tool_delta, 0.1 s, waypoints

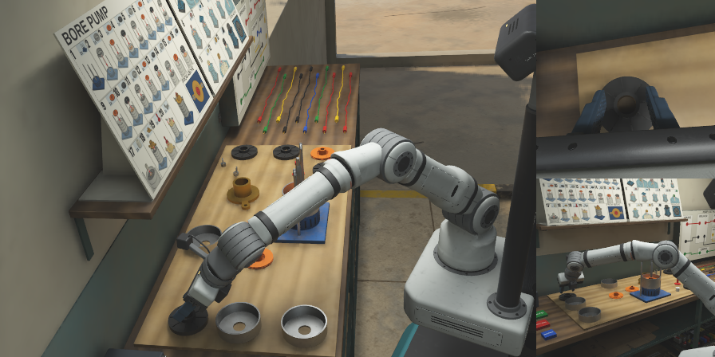R -245 817 879, -62 77 15, 24 0 97, 47. Base. Camera 871, -4 51 86, 100 9 0

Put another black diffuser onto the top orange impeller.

R497500503 B500500500
